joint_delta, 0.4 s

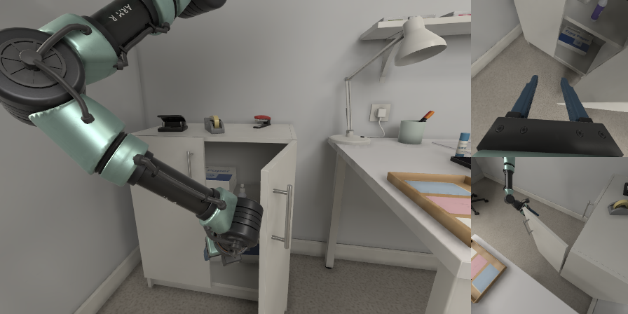R joints 27 -60 29 104 79 -65 61, 62 -25 587, 58 34 -74, 51 -86 0, 48. Torso joints 525. Camera -371 -158 956, 94 19 -27, 20 -98 -1

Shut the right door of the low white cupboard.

R427581704470476277476500 T501
